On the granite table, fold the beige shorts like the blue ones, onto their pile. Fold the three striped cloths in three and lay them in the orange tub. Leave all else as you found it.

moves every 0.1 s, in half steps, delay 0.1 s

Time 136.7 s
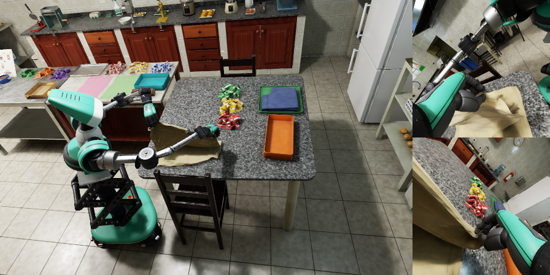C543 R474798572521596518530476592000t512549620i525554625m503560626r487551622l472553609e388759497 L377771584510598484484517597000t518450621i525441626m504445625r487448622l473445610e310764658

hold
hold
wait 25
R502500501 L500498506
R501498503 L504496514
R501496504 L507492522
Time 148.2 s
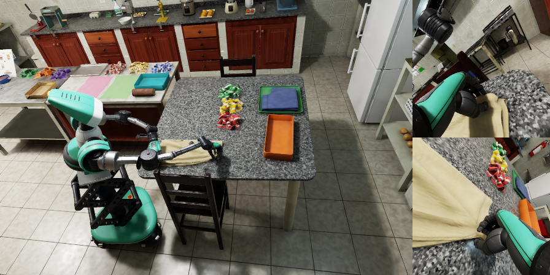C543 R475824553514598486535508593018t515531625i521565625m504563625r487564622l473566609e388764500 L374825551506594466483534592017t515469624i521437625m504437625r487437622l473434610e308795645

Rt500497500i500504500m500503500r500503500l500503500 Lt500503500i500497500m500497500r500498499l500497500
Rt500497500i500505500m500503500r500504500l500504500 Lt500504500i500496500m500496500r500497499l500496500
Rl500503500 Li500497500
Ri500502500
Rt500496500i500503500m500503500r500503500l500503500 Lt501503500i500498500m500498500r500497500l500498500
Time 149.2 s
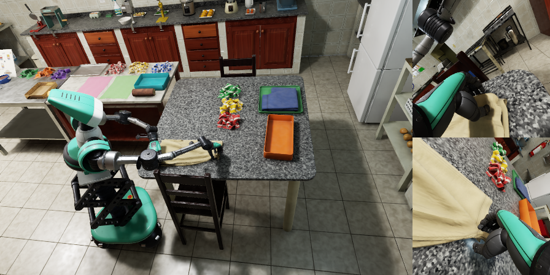C543 R475824553514598486535508593034t515523625i521572626m504571626r487571622l473574609e388764500 L374825551506594466483534592033t515477624i521429625m504429625r488428621l473427610e308795645

R498464493 L498464493
R499442491 L498444489
R497432490t500498500i500502500m500501500r500502500l500502500 L497434490502494501500t500502500i500498500m500498500r500498500l500498500
R496434494501502503500 L497436497505484504500
R495444496503504503500t500497500i500502500m500502500r501503500l500503500 L499446504507476505500t500503500i500497500m500497500r500497500l500497500e510458520
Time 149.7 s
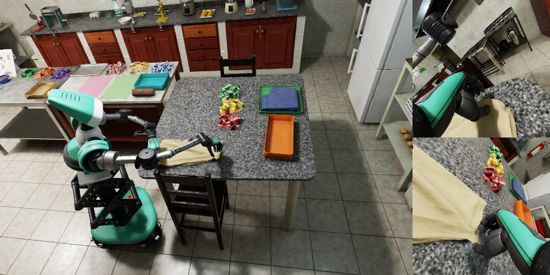C543 R475814551514598486535508593035t515522625i521572625m504572626r487572622l473574609e388759496 L374815549507594467482534592034t515477624i521429625m504428625r488428621l473426610e311791646

R491450501505504504500m500502500 L501454509508470507500
R487450502505504504500t501498500i500502500m500503500r500502500l500502500 L501456515508470507500t500503500i500497500m500498500r500498500l500497500
R482452502504504506500t501498500i500502500r500502500l500502500 L501458522508470507500i500498500m500498500
R478452503504504506500t500498500i500502500m500502500l500502500 L501460526508470507500t500503500i500498500m500498500r500498500l500497500
R473456503505504504500t500497500i500502500m500502500r500502500l500502500e494476470 L501460532508470507500i500498500m500498500r500498500
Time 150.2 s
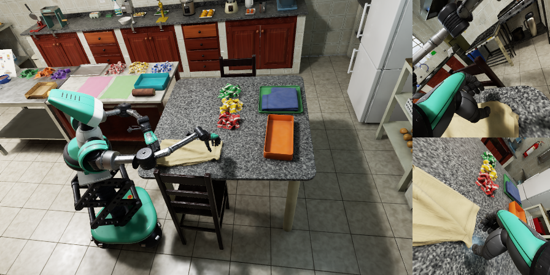C543 R472801551510599489538506592041t515519625i521575625m504575626r488575622l472578609e388753492 L374803553508597475458526587042t515481624i521425626m504425625r488424621l473422610e312781651

R470456506505504504500i500502500m500502500r500502500l500502500 L503462539508470507500t500503500i500498500m500497500r500497500l500497500
R466460507505506504500t500497500i500503500m500503500r500503500l500502500 L504466544508470507500i500498500
R461464507504506506500l500502500 L503470550508470507500t500503500i500498500m500498500r500497500l500498500
R457466508504504506500t500497500i500503500m500503500r500503500l500503500 L507472558510470508500i500498500m500498500l499498500
R454468509505504504500 L507472564510470508500t500503500i500497500m500498500r500497500l499498500
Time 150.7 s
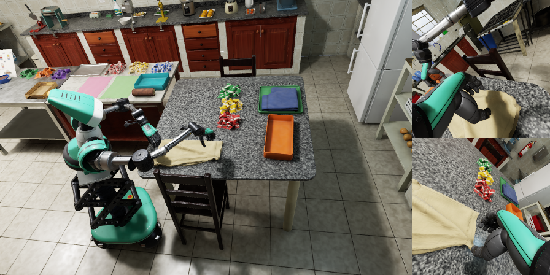C543 R463790553506600493542503591048t515516625i521578625m504579626r488579622l472581609e386748484 L375794563508599485434516574048t515485624i521422625m504421626r488421621l473419610e310773656

R452472510503504503500t500497500i500502500m500502500r500503500l500503500 L507476568508472507500m500498500l500498500
R449476512505504504500i500502500m500502500 L507480575509472505500t500503500i500497500m500498500r500498500l500498500
R449480512505502504500t500497500i500502500m500502500r500502500l500502500 L509484577509472505500m500498500r500498500l500498500e472474524
R449486512505502504500i500502500m500502500r500502500l500502500 L509488577508474507500t500503500i500498500m500497500r500498500l500498500
R449490512502504505500t500498500i500502500m500502500r500502500 L509492577508476507500i500498500r500498500
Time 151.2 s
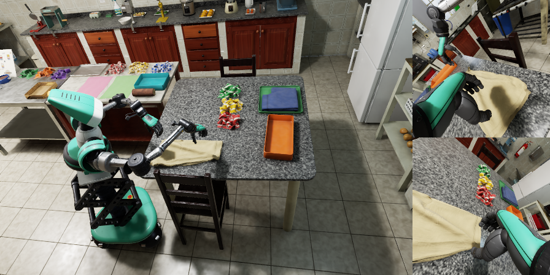C543 R451783556503600497545501589055t515512625i521581625m504582626r488582622l472585609e383747476 L377788582504600494417507555055t515488624i521418625m504418626r488418621l472415610e304767661

R453494513502504505500t500498500i500502500m500502500r500502500l500502500 L509494575507478505500r500498500l500499500
R462496512 L508496562505482504500
R474498508i500501500 L504498544505488504500
R486498504502500501500 L503498520
L502498507
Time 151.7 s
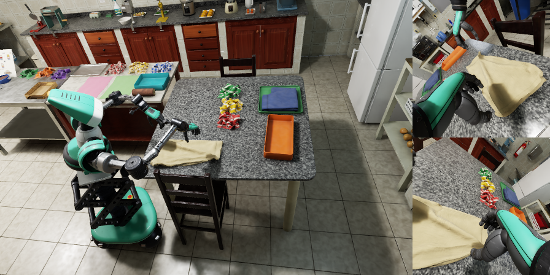C543 R440782559500600499547500588059t515510625i521584625m503584626r487584622l472587609e381746471 L379787599500600499408500540059t515490624i521416625m504416626r488415621l472414610e298764665

L500500500
hold
hold
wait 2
L499500497
hold
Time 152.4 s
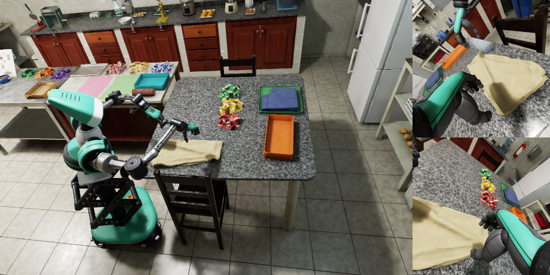C543 R439782559500600500547500588060t515509625i521584625m503584626r487584622l472587609e381746471 L379787600500600500408500539059t515490624i521416625m504416626r488415621l472414610e298764665

hold
hold
B501502496
B503508487
B505516473
B508524459
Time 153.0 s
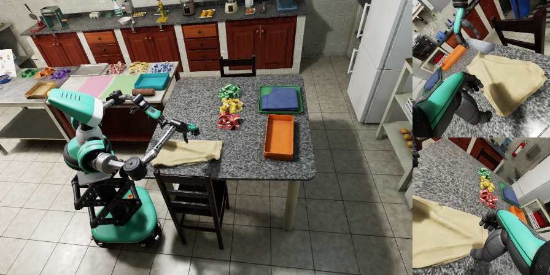C543 R440782557500600500549500587060t515509625i521584625m503584626r487584622l472587609e380746470 L380787599500600500409500542059t515490624i521416625m504416626r488415621l472414610e300764666

B511530447
B514536437
B516540430
B517543424
B518544421
